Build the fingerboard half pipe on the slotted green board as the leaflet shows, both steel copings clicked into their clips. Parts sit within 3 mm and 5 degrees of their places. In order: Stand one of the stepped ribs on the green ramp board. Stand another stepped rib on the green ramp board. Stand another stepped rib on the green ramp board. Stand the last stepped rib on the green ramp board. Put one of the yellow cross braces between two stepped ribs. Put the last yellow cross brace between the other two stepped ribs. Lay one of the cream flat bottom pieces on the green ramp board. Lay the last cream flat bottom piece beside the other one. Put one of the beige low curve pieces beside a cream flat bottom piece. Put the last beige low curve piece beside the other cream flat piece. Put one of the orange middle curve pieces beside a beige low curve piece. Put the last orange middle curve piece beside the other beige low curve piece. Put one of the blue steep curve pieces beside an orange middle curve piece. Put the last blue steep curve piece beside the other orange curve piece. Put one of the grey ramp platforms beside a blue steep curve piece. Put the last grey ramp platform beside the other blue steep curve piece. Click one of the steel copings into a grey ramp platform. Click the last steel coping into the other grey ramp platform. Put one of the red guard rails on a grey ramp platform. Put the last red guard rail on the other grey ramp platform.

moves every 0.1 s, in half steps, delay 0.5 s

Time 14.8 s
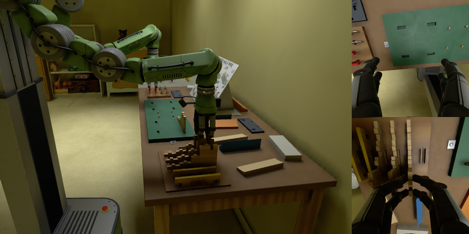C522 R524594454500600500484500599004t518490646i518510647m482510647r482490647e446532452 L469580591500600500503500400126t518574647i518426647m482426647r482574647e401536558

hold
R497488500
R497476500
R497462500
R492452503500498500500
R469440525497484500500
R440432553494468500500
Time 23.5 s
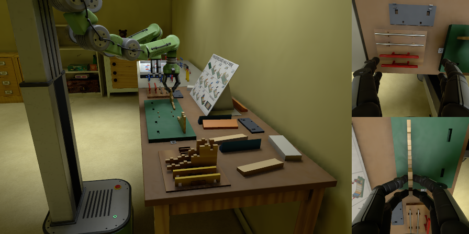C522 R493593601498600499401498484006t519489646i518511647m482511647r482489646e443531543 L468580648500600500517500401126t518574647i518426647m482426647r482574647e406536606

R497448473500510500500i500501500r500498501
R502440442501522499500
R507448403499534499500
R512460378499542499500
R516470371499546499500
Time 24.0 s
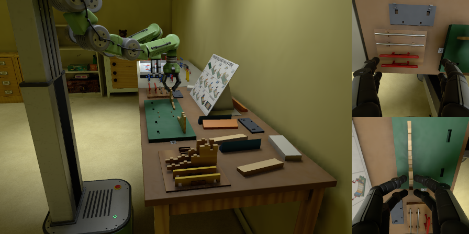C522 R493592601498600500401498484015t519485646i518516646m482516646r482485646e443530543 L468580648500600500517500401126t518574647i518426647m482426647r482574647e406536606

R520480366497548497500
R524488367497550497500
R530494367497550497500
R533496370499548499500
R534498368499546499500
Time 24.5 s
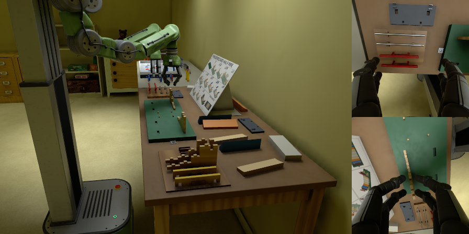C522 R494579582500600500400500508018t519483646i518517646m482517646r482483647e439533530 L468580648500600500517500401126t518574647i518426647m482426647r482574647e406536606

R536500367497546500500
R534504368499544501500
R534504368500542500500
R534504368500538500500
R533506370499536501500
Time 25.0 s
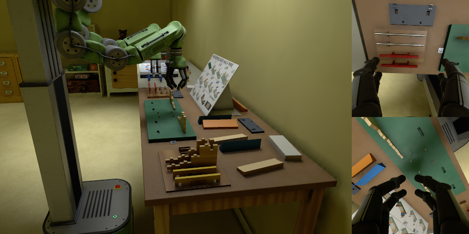C522 R502575547502600500414502550018t519483646i518517646m482517646r482483647e435536513 L468580648500600500517500401126t518574647i518426647m482426647r482574647e406536606

R531506368499534501500
R529506369500532500500e532490456
R529504369500530500500e534486455
R527504370500530500500
R524508370499528501500
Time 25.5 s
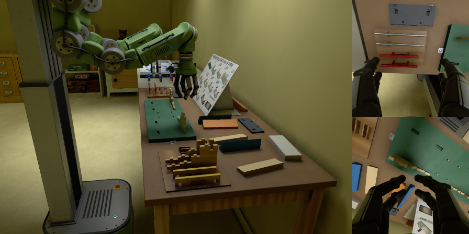C522 R511576512502600500440501580018t519483646i518517646m482517646r482483647e437537502 L468580648500600500517500401126t518574647i518426647m482426647r482574647e406536606

R524508367497526500500
R522510373499522499500
R518514380499516499500
R512518410499510499500
R504520457
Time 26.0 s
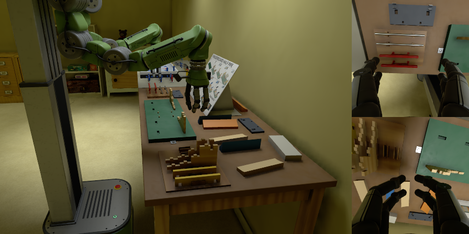C522 R520578477500600501466499594018t519483646i518517646m482517646r482483647e446535490 L468580648500600500517500401126t518574647i518426647m482426647r482574647e406536606

R501516490
L497500503
R499498504
hold
hold
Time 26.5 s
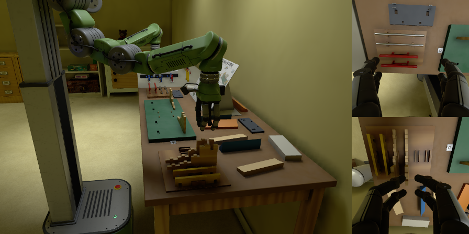C522 R525582446499600501483499599018t519483646i518517646m482517646r482483647e455531475 L468580648500600500517500401126t518574647i518426647m482426647r482574647e405536606

hold
hold
R497498503
hold
R499498501
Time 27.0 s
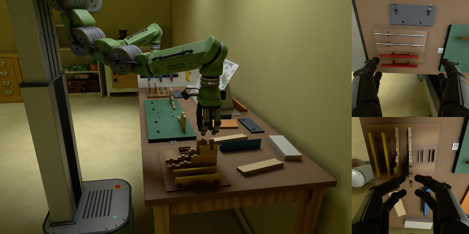C522 R525584444500600500483500599018t519483646i518517646m482517646r482483647e455532475 L468580648500600500517500401126t518574647i518426647m482426647r482574647e406536606

hold
hold
R499512501500502500500
R499524501
R497532500
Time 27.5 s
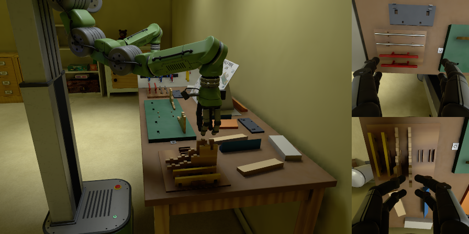C522 R525584444500600500483500599018t519483646i518517646m482517646r482483647e455532475 L468580648500600500517500401126t518574647i518426647m482426647r482574647e406536606

R499532499
R497528500
R499520501
R499512501499500499500
hold
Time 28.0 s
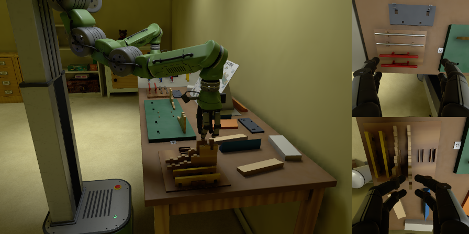C522 R526588444500600500484500599018t519483646i518517646m482517646r482483647e455533475 L468580648500600500517500401126t518574647i518426647m482426647r482574647e406536606

R497500500
hold
hold
hold
Rt500504500i500496500m500496500r500506499
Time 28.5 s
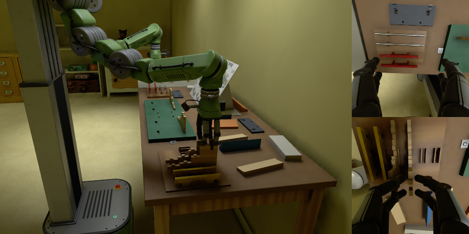C522 R526594444500600500484500599018t519483646i518517646m482517646r482483647e455535475 L468580648500600500517500401126t518574647i518426647m482426647r482574647e406536606

hold
Rt500504500i500495500m500496500r500506500
Rt500504500i500495500m500495500r500504500
Rt500504500i500495500r500504500
Rt500504500i500495500m500495500r500505500
Rt500505497i500491496m500491496r500509496
Rt500517491i500473485m500474486r500527485
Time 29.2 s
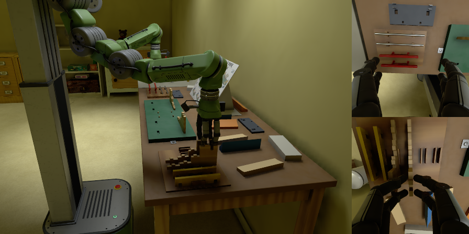C522 R526594444500600500484500599011t519486646i518514646m482514646r482488646e455535475 L468580648500600500517500401126t518574647i518426647m482426647r482574647e406536606

Rt500528482i500460470m500460471r500540470
Rt500531480i500458467m500458468r500543466
Rr500542467
Rt500529481
hold
hold
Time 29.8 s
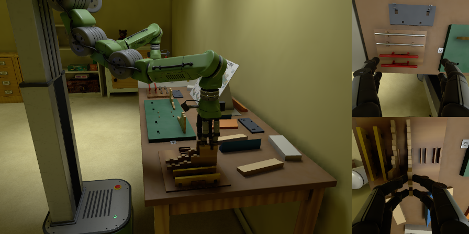C522 R526594444500600500484500599004t519490646i518510646m482511646r482491647e455535475 L468580648500600500517500401126t518574647i518426647m482426647r482574647e406536606

R499488501
R499476501
R497464500
R495452506500498500500
R487430529499486499500
R480416557496474499500
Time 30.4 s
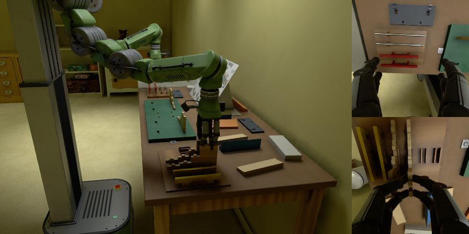C522 R526594444500600500484500599002t519491645i518509646m482510645r482492646e455535475 L468580648500600500517500401126t518574647i518426647m482426647r482574647e406536606

R471418585493462499500
R463430605491454498500
R459446615490450493500
R457458618490450493500
R455468619490450496500
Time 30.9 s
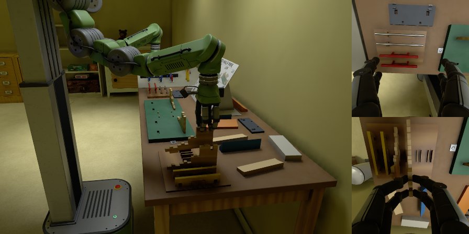C522 R524581448501600499477501597002t519491645i518509646m482510645r482492646e454533477 L468580648500600500517500401126t518574647i518426647m482426647r482574647e406536606

R455474619489452498500
R454482621491454498500
R453490622494454500500e449492532 Le501502501
R451498621497456503500
R450502620499458504500
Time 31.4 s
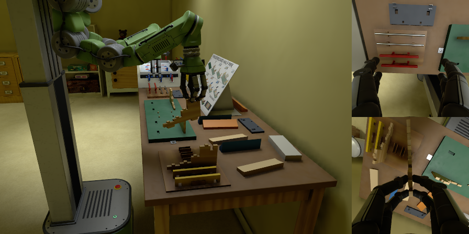C522 R515565477509599491440513579002t519491645i518509646m482510645r482492646e440532491 L468580648500600500517500401126t518574647i518426647m482426647r482574647e406536606

R448508618502460504500
R448510618503460503500
R447516617503464503500
R447520617504466504500
R444522617504468504500
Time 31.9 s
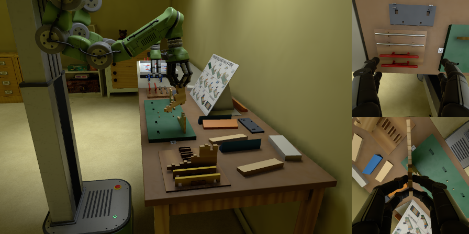C522 R503562509515598489413518546002t519491645i518509646m482510645r482492646e426532501 L468580648500600500517500401126t518574647i518426647m482426647r482574647e406536606

R444524614504470501500
R444528614504472501500
R445530613504472501500
R442532613503474500500
R441534611504478498500
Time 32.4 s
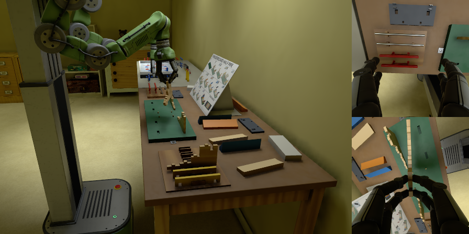C522 R489566541515599495402515515002t519491645i518509646m482510645r482492646e420533506 L468580648500600500517500401126t518574647i518426647m482426647r482574647e406536606

R442538610504484498500
R444542606503490500500
R450546593
R461548572
R475538539
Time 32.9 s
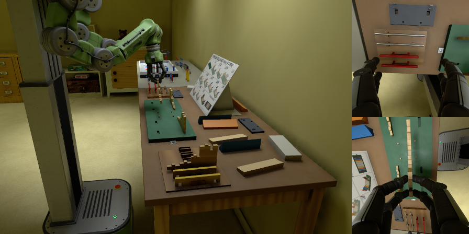C522 R475574572515599500402515491002t519491645i518509646m482510645r482492646e419538515 L468580648500600500517500401126t518574647i518426647m482426647r482574647e406536606

R489524512
R499512499
hold
hold
hold
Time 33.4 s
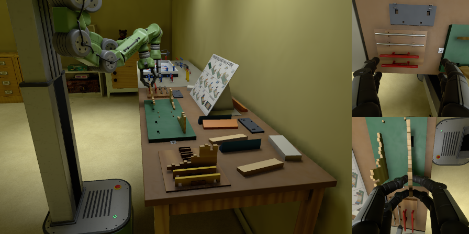C522 R463584595515599501402515485002t519491645i518509646m482510645r482492646e419542527 L468580648500600500517500401126t518574647i518426647m482426647r482574647e406536606

R497500500500502497500
R499502499501504496500
R499508499
R497514497
R497514497
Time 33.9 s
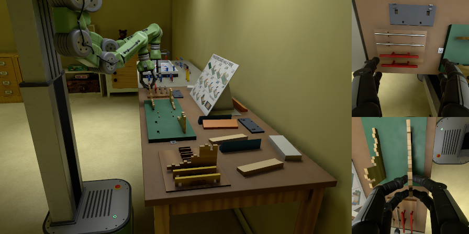C522 R462588596515599502402515485002t519491645i518509646m482510645r482492646e419543528 L468580648500600500517500401126t518574647i518426647m482426647r482574647e406536606

R499510499
R499508499
hold
R496502496
R493500496
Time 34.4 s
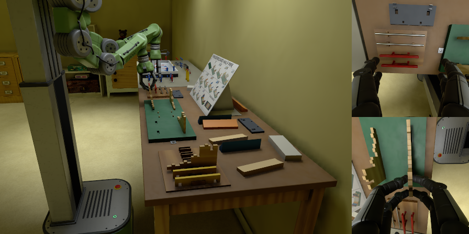C522 R462590597517599503402517487002t519491645i518509646m482510645r482492646e419544527 L468580648500600500517500401126t518574647i518426647m482426647r482574647e406536606

R493500496499500501500
R496498499499500504500
R503500500500500508500
R508504500499500513500
R517506499497500519500
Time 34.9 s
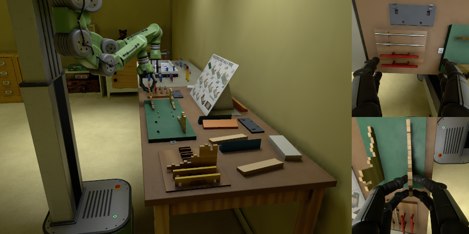C522 R462592596517599503402517487002t519491645i518509646m482510645r482492646e418545527 L468580648500600500517500401126t518574647i518426647m482426647r482574647e406536606

R521506501497500521500
R516502501
hold
hold
hold
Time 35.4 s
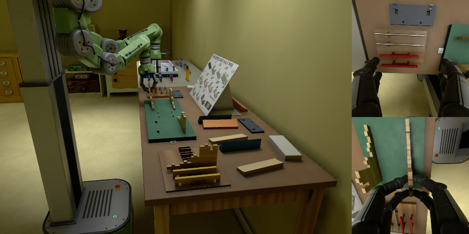C522 R463593597510600501401510487002t519491645i518509646m482510645r482492645e420544528 L468580648500600500517500401126t518574647i518426647m482426647r482574647e406536606

hold
hold
R500500497
hold
hold
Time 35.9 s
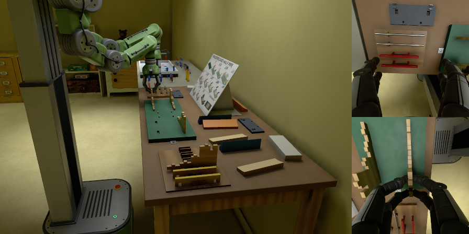C522 R465594597502600500401502487002t519491645i518509646m482510645r482492645e425542531 L468580648500600500517500401126t518574647i518426647m482426647r482574647e406536606

hold
R500498497500500500500t500515492i500476487m500476487r500524487
Rt500501500i500499500m500499500r500501500
Rt500499500i500501500m500501500r500499500
R497498497t500499500i500501500m500501500r500499500
Rt500499499i500501499m500501499r500499499
R497498497t500498499i500502499m500502499r500498499
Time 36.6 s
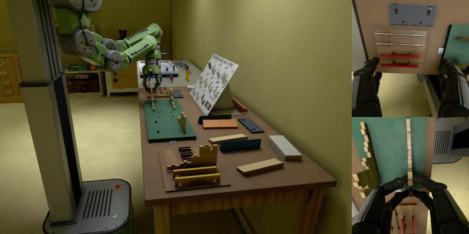C522 R465594597502600500401502487002t519491645i518509646m482510645r482492645e425542531 L468580648500600500517500401126t518574647i518426647m482426647r482574647e406536606

R500490497t500497499i500503499m500503499r500498499
R501476496t500498500i500502500m500502500r500498500
R505460483i500503501r500496501
R510448463500502500500t500498501m500501501
R525446428500510500500t500498501i500502501m500502501r500497501
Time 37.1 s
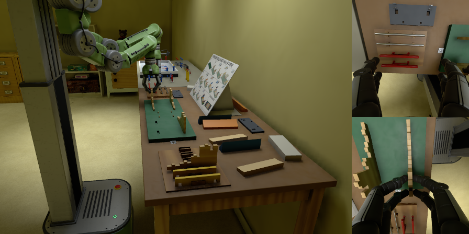C522 R465593597502600500401502487008t519488645i518512646m482513646r482489646e425542531 L468580648500600500517500401126t518574647i518426647m482426647r482574647e406536606

R540452398499520501500t500498501
R546462382499526501500r500498500
R549470376499528501500i500501500
R550480375499530501500r500499500
R551486376499532501500
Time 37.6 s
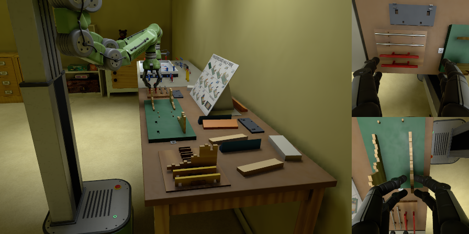C522 R467584591502600500401502488014t519485645i518516646m482516646r482485646e425540529 L468580648500600500517500401126t518574647i518426647m482426647r482574647e406536606

R551492376497532500500
R551496376497532500500
R551502373496534502500
R551506373497536500500
R551510373497536500500
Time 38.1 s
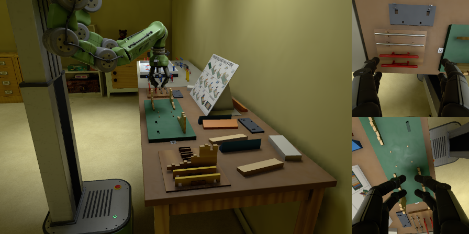C522 R480576560501600501401501513017t519484646i518517646m482517646r482483646e423538514 L468580648500600500517500401126t518574647i518426647m482426647r482574647e406536606

R550510375497536500500
R550512375497536500500
R550512375497536500500
R549512373499536499500
R547512372499538499500
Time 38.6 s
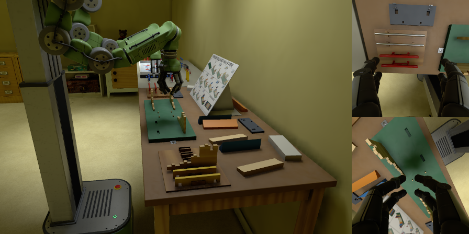C522 R494576527500600500410500543017t519484646i518517646m482517646r482483646e424537505 L468580648500600500517500401126t518574647i518426647m482426647r482574647e406536606

R544512372499538499500
R544510372499536499500
R543506371499536499500
R540504371499536499500
R540502371497536497500
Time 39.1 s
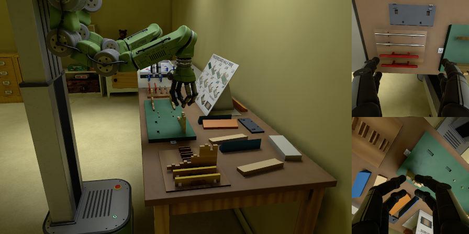C522 R508579494499600500429499570017t519484646i518517646m482517646r482483646e433538497 L468580648500600500517500401126t518574647i518426647m482426647r482574647e406536606

R539500372497536497500
R535500377500538497500
R527504391500538497500
R516510433499526499500
R505514477499512499500
